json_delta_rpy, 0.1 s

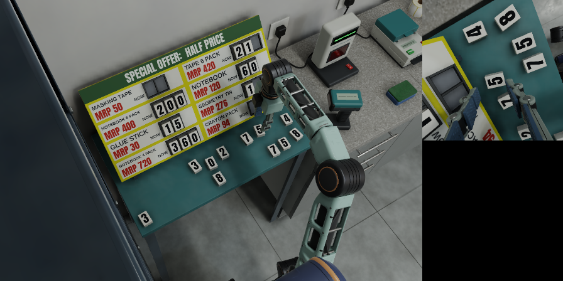R 585 -110 83, 6 1 -100, -100 1 -6, 50. Base. Camera -84 331 1334, 45 -17 -87, -33 -94 2

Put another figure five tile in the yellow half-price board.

{"arm": {"position": {"x": -0.6, "y": 0.0, "z": -5.7}, "rotation": {"roll": -0.1, "pitch": 0.3, "yaw": -0.2}}}
